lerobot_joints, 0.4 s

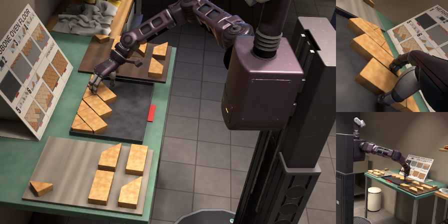R joints 67 76 -99 86 140 -21 -67, 484 -354 835, 15 12 -98, 81 56 19, 61, tips 12 2 105, 20 76 106, 5 76 106, -8 34 55, -18 33 50. Torso joints 664. Base. Camera 424 962 1876, -11 -75 -65, -99 7 8
{"j1.pos": 67.4, "j2.pos": 75.8, "j3.pos": -99.4, "j4.pos": 86.1, "j5.pos": 139.9, "j6.pos": -21.2, "j7.pos": -67.4, "grip.pos": 76, "thumb_x.pos": 12.4, "thumb_y.pos": 2.3, "thumb_z.pos": 104.8, "index_x.pos": 20.3, "index_y.pos": 76.1, "index_z.pos": 105.5, "middle_x.pos": 5.4, "middle_y.pos": 76.2, "middle_z.pos": 105.6, "ring_x.pos": -8.0, "ring_y.pos": 34.1, "ring_z.pos": 54.7, "little_x.pos": -17.7, "little_y.pos": 32.7, "little_z.pos": 49.8, "t1.pos": 663.7, "forward.pos": 0.0, "left.pos": 0.0, "turn_left.pos": 0.0}

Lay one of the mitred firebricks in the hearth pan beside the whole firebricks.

{"j1.pos": 82.5, "j2.pos": 80.6, "j3.pos": -108.5, "j4.pos": 94.0, "j5.pos": 115.0, "j6.pos": -25.5, "j7.pos": -39.2, "grip.pos": 78, "thumb_x.pos": 12.4, "thumb_y.pos": 0.6, "thumb_z.pos": 104.8, "index_x.pos": 20.3, "index_y.pos": 77.7, "index_z.pos": 105.5, "middle_x.pos": 5.4, "middle_y.pos": 77.9, "middle_z.pos": 105.6, "ring_x.pos": -8.0, "ring_y.pos": 34.2, "ring_z.pos": 55.6, "little_x.pos": -17.5, "little_y.pos": 33.0, "little_z.pos": 49.2, "t1.pos": 663.7, "forward.pos": -0.1, "left.pos": 0.0, "turn_left.pos": 0.0}
